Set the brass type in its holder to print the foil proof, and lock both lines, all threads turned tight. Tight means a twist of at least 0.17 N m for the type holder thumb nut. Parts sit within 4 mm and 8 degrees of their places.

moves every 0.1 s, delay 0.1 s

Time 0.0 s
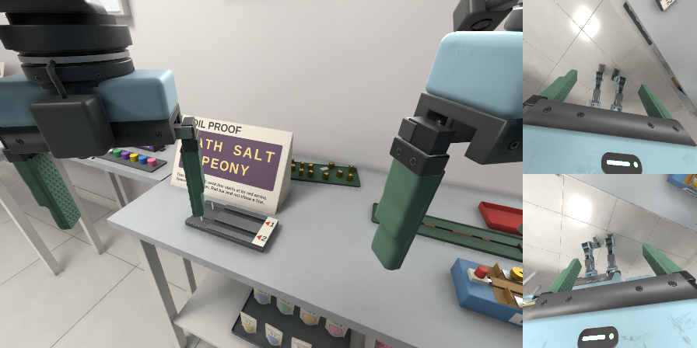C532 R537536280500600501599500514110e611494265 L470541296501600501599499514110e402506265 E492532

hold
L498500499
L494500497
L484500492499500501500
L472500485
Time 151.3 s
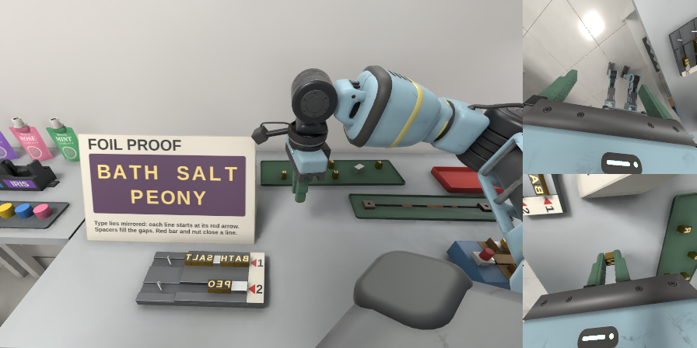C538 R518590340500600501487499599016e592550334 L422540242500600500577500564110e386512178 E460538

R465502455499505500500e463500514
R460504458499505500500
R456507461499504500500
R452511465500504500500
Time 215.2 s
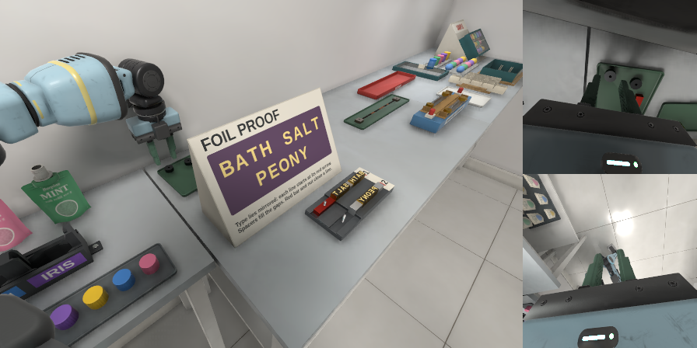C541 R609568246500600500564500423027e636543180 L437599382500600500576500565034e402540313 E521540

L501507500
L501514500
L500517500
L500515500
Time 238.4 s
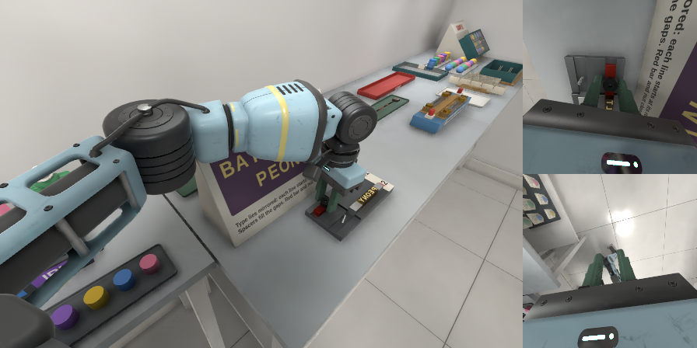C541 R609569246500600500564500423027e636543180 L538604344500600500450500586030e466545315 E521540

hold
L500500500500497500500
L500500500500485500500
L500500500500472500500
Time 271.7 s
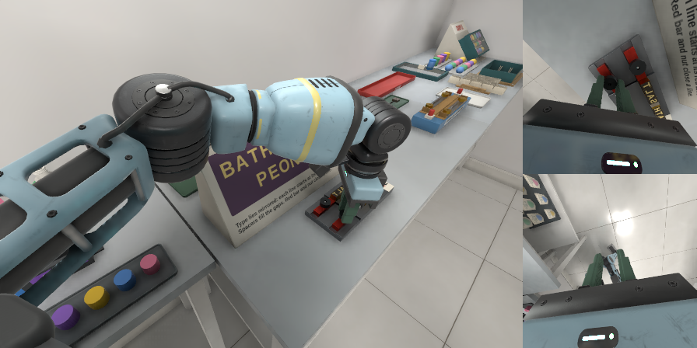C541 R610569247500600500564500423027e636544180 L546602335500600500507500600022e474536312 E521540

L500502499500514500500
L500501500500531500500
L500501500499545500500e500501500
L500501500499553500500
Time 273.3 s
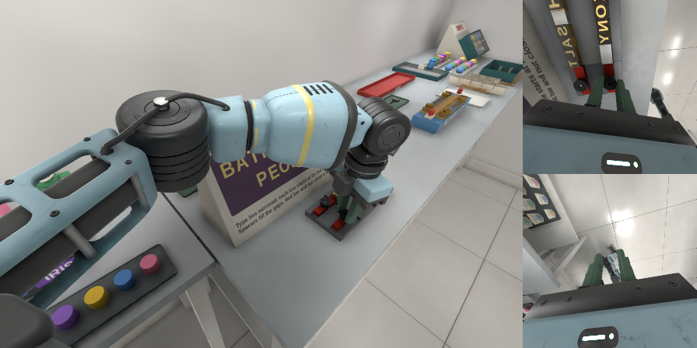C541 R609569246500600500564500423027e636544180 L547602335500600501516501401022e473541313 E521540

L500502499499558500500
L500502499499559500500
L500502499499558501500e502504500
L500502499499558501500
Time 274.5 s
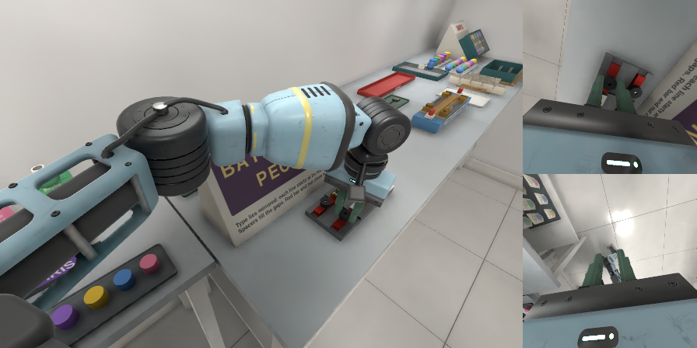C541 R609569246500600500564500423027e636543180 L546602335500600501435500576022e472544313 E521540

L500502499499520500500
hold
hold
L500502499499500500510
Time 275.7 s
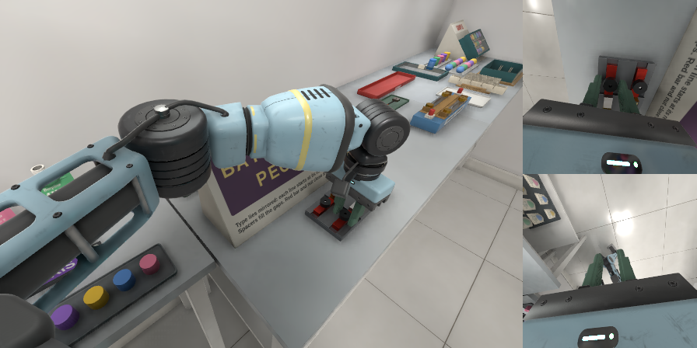C541 R609569246500600500564500423027e636543180 L546603334500600500432500573030e472544313 E521540

L500500500500445500500
L501500500501445500500
L500500500501445500500e501499500
L500500500500444500500
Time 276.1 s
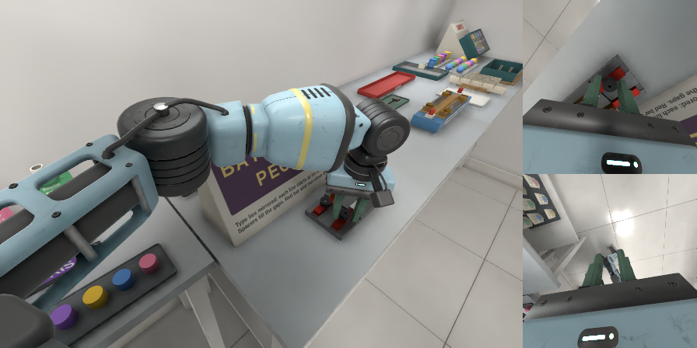C541 R609568246500600500564500423027e636543180 L546603334500600500401500511030e472543313 E521540

L500500500500444500500e500496499
L500501500500445500500
L500499500501445500500
L500501499500444501500e501499499
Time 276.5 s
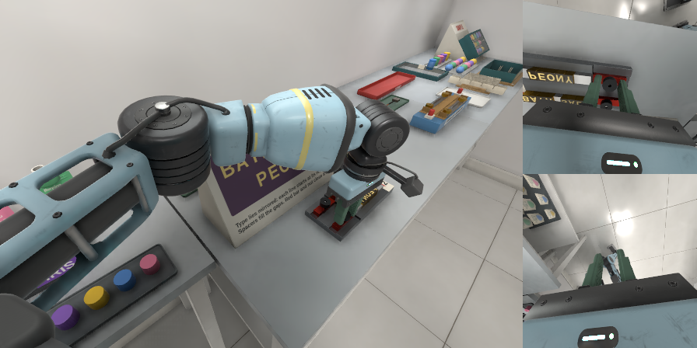C540 R610569247500600500564500423027e636544180 L547603335500600500433500426030e473543313 E521540

L500500500500444500500
L500500500501445500500
L500499500501445500500e501497500
L500500500500444500500
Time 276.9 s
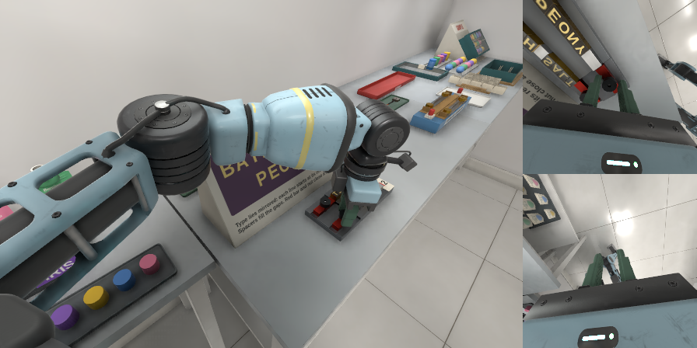C541 R609569246500600500564500423027e636544180 L546603334500600500509500400030e473542313 E521540

L500500500500444500500e500495499
L500500500500445500500
L500499500501445500500
L500501500501444500500e501498500
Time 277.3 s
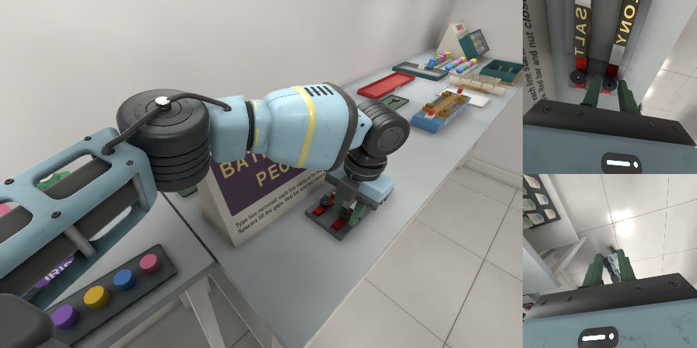C540 R610569247500600500564500423027e636544180 L547603335500600500580500440030e473541312 E521540

L500500500501444500500
L500500500500445500500e501495499
L500499500500445500500
L500500500501444500500
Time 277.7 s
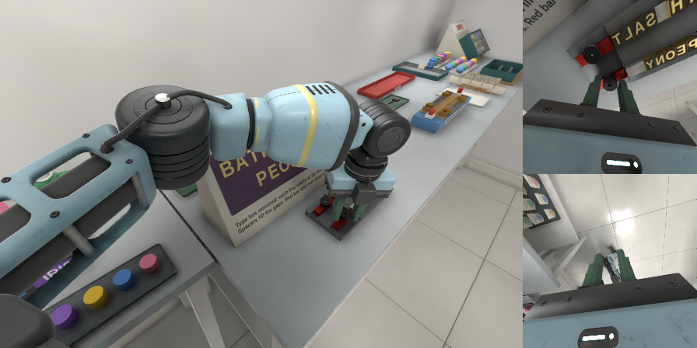C541 R609569246500600500564500423027e636543180 L546603334500600500600500509030e473539312 E521540

L500500500501444500500
L500500500500447500500e500496499
L500500500500455500500
L500500500501466500470
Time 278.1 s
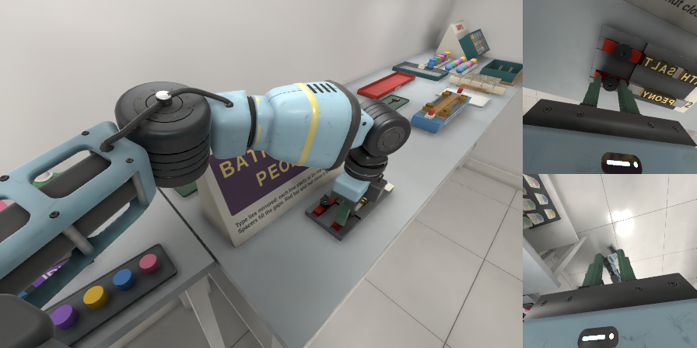C541 R609569246500600500564500423027e636543180 L547603334500600500554500584030e474538312 E521540

L500500500501481500500
hold
hold
L499500499500503500500
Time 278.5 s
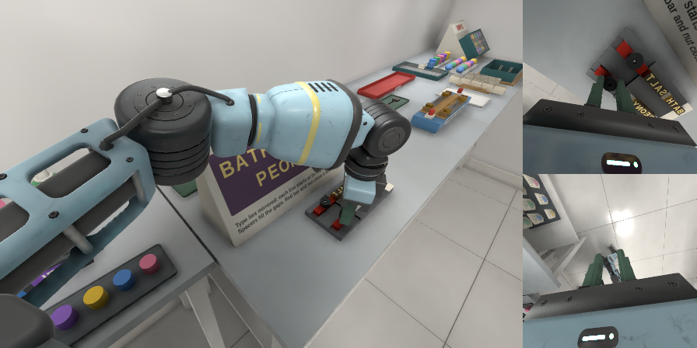C541 R609569246500600500564500423027e636543180 L547603334500600500532500595022e474538312 E521540

L499500499499515500500
L499500499499529500500e499499500
L499500499499542500500
L499500500499551500500
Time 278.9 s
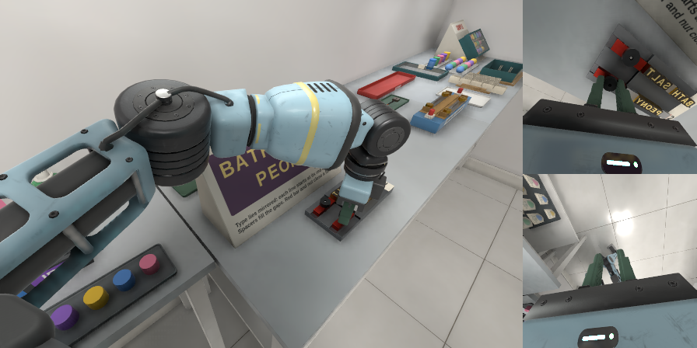C541 R609569247500600500564500423027e636543180 L547603334500600500558500581022e473538312 E521540

L499500500499556500500
L500500500499557500500e499502500
L500500500499556500500
L500500500499555501500
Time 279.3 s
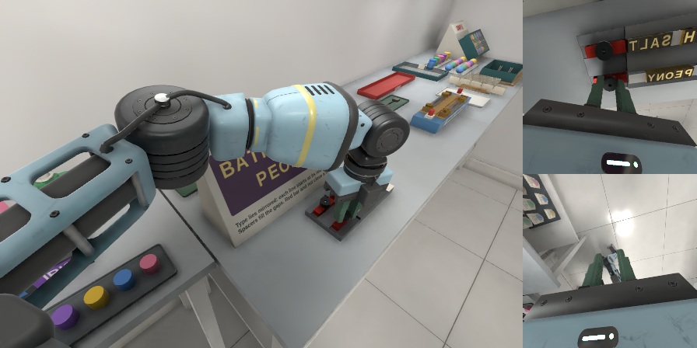C541 R609569247500600500564500423027e636544180 L547603334500600500597500522022e473540312 E521540

L500500500499556501500e501502499
L500500500499556500500
L500500500500556500500
L500500500499556500500e500501500
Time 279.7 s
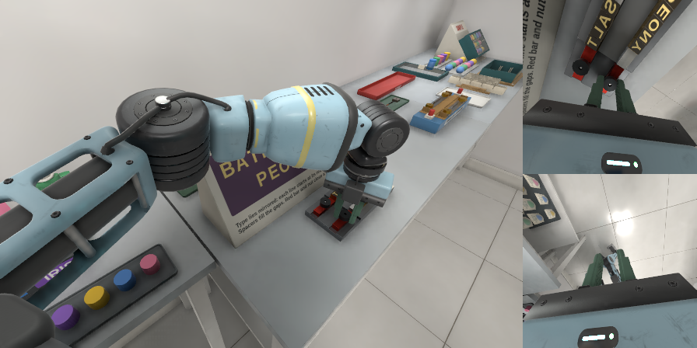C540 R610569247500600500564500423027e636544180 L546603335500600500575500434022e473542313 E521540

L501500500499556500500
L501500499500556500500
L501500499499556500500
L501500499499556500500e502502500
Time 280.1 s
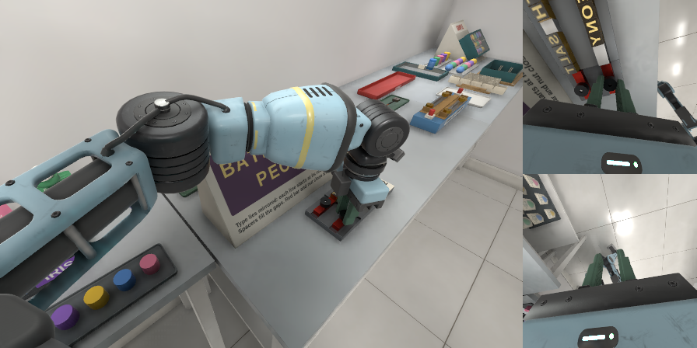C541 R609569246500600500564500423027e636543180 L546603335500600500512500401022e473542313 E521540

L501501499499556500500
L501501499499556500500e502502500
L501501499499556500500
L501501498499556500500e501502500
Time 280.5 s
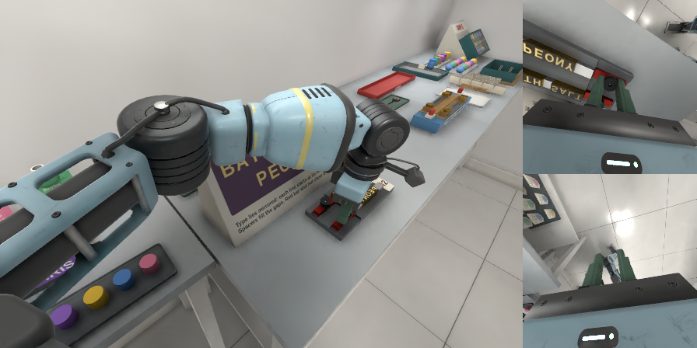C541 R609569246500600500564500423027e637543180 L546603335500600501426501432022e472543313 E521540

L501501498499556501500
L500501498499556501500
L500501498499556501500e502502500
L500501498498556501500
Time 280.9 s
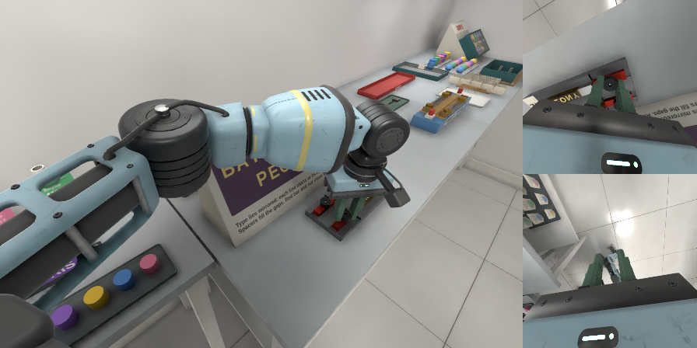C541 R609569246500600500564500423027e636544180 L546603335500600501400500510022e472544313 E521540

L500501498498556501500e503501499
L500501498499554501500
L500501498499546500500
L500501498499534500500
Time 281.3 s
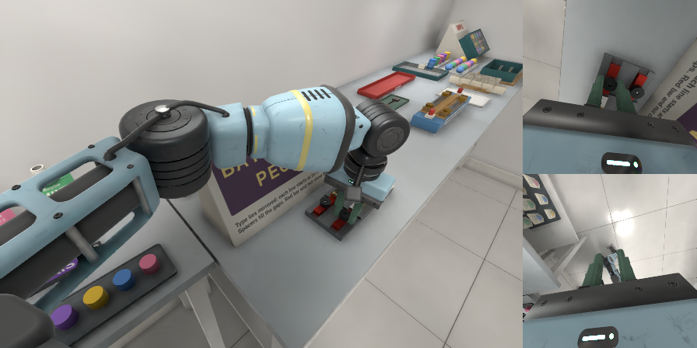C541 R609569246500600500564500423027e636543180 L547603335500600501438500579022e472544313 E521540

L500501498499519500500
hold
hold
L499501499499500500510
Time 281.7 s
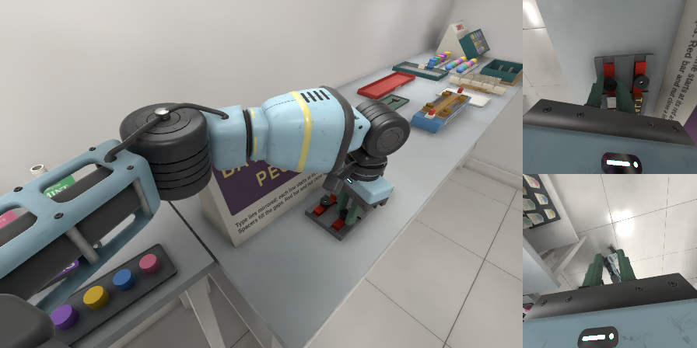C541 R609569246500600500564500423027e636543180 L547603335500600501459500591022e472545313 E521540

L499501499499500500508e500496500
Le501496500
hold
L500500500500497500500
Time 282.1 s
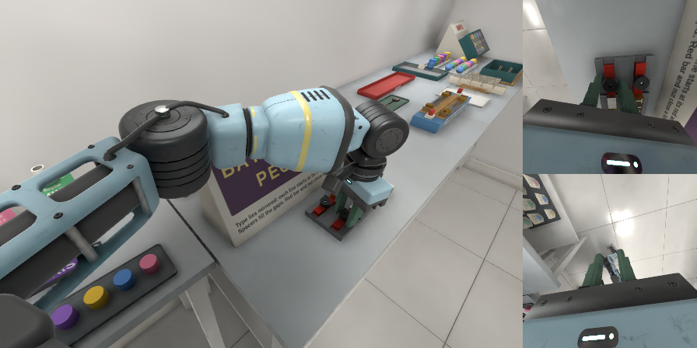C540 R609569247500600500564500423027e636544180 L546603335500600500459500591030e472544313 E521540

L500499500500486500500
L500499500500472500500
L500500500501458500500
L500500500501449501500e501498499
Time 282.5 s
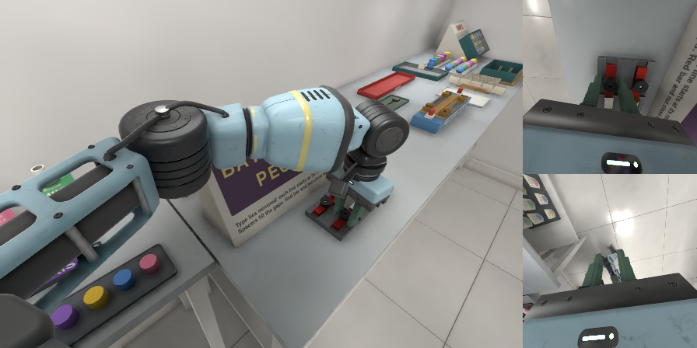C541 R609569246500600500564500423027e636544180 L546603334500600500434500575030e472544313 E521540

L500500500500445500500
L500500500500445500500
L500500500501445500500e502498500
L500500500501444500500
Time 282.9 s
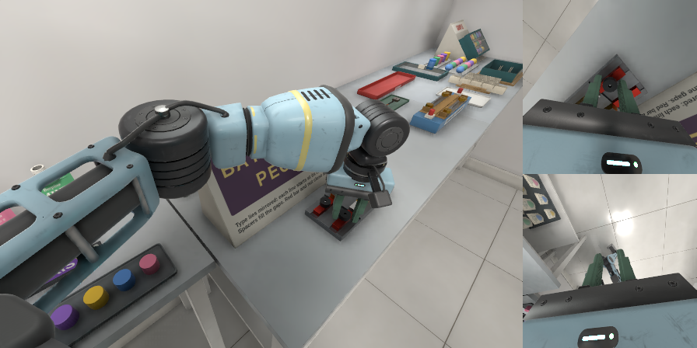C541 R609569246500600500564500423027e636543180 L546603334500600500401500514030e472544313 E521540

L500500500501444500500e501497500
L500501500500445500500
L500500500500445500500e500496499
L500500500500445500500
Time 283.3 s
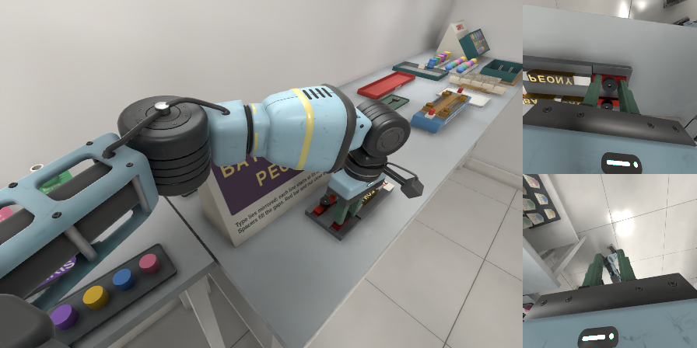C541 R609569246500600500564500423027e636543180 L546603334500600500423500436030e473543313 E521540

L500499500501444500500
L500501499501444500500
L500500500500445500500e501497500
L500500500500445500500
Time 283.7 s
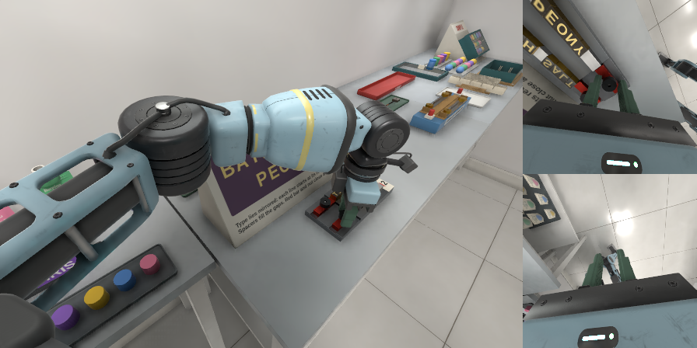C540 R609569247500600500564500423027e636544180 L546604334500600500507500400030e473542313 E521540

L500499500501444500500
L500499500501444500500e499495499
L500500500500445500500
L500500500500445500500
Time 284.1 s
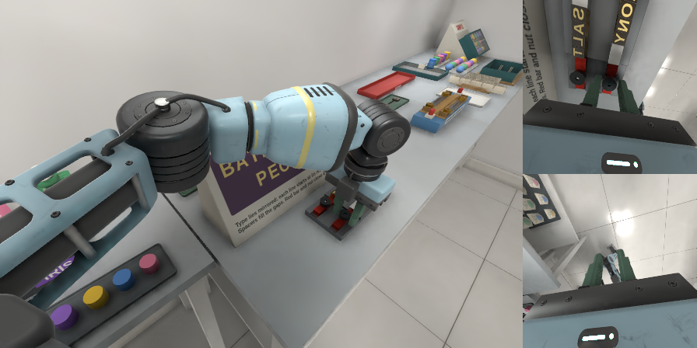C541 R610569247500600500564500423027e636543180 L546603335500600500579500438030e473541312 E521540

L500502499500444500500e500499500
L500500500501444500500
L500499500501445500500e500494499
L500499500501445500500
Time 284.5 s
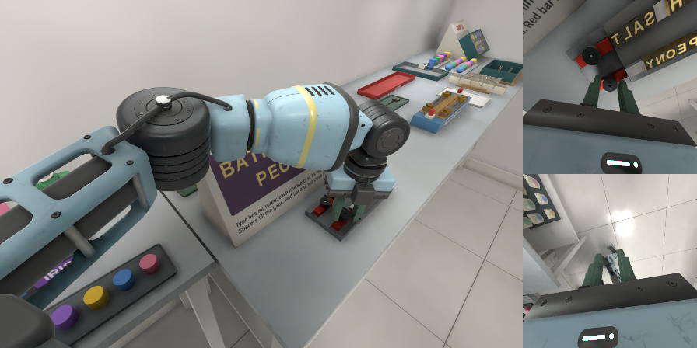C541 R609569246500600500564500423027e636543180 L546603334500600500600500507030e473540312 E521540

L500500500501444500500
L500501500500446500500e500496499
L500500501500455500500
L500499501501467500470
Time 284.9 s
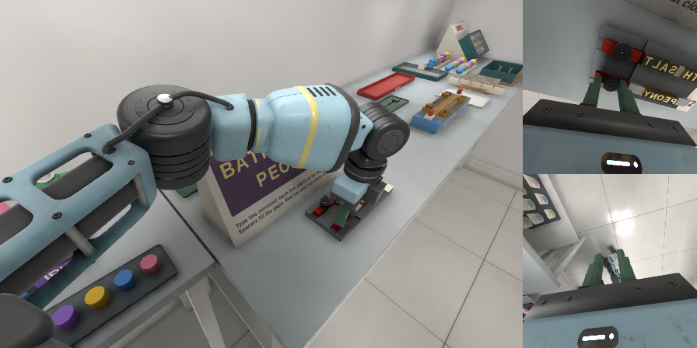C541 R610569247500600500564500423027e636544180 L546604335500600500556500583030e474538312 E521540

L500500500500482500500
L500500500500494500500
hold
L500500499500502500500
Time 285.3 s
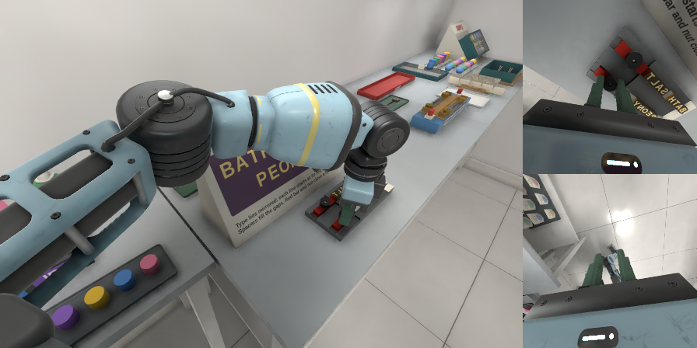C541 R610569247500600500564500423027e636544180 L547604335500600500535500594022e474538312 E521540

L500500499500514500500
L500500499500528500500
L500500499499542500500
L500500499499551500500e499500500
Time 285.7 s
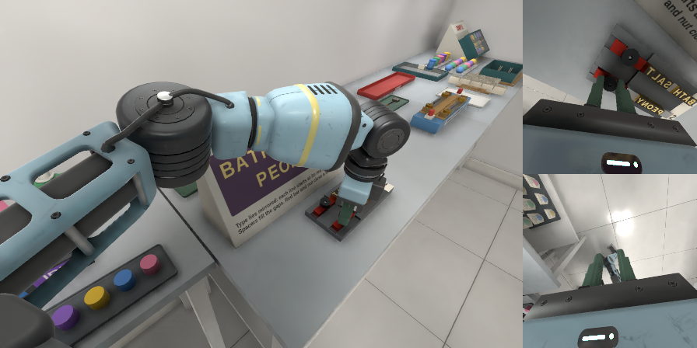C541 R610569247500600500564500423027e636544180 L547604335500600500560500580022e473540312 E521540

L500500499499555500500
L500500500499556500500
L500500500499556500500
L500500500499555501500e501501499
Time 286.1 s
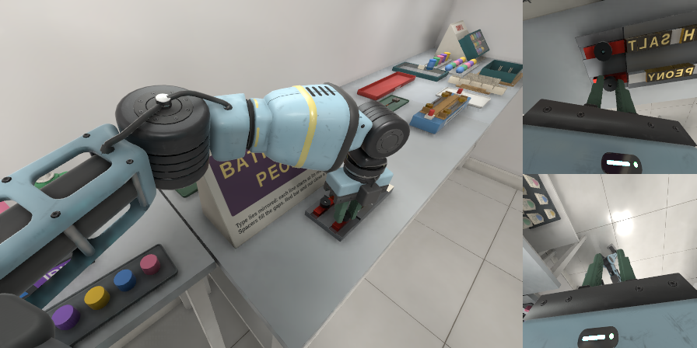C541 R610569247500600500564500423027e636544180 L547604335500600501600500509022e473541313 E521540

L500500500499555501500
L500501500499556500500
L500501499499555500500
L500501499499555500500e501502501
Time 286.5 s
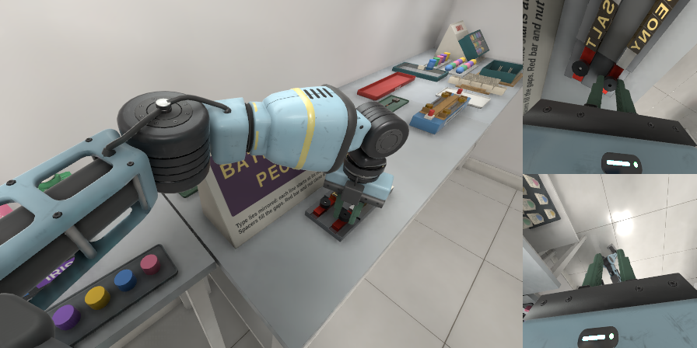C540 R610570247500600500564500423027e636544180 L546604335500600500574500433022e473542313 E521540

L501501499499556500500
L501501499499556500500
L501501499499556501500e501500498
L501501499499555501500
